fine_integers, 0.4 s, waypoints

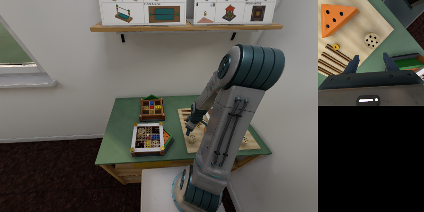R 392 -99 116, 1 0 -100, -71 71 0, 66. Base. Camera 3 144 772, 69 -5 -72, -7 -100 0
39195,-9942,11593,-11941,28944,-5,6638,0,0,0

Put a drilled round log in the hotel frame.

36482,-11913,9049,-11375,29224,-107,6638,20,-2,1
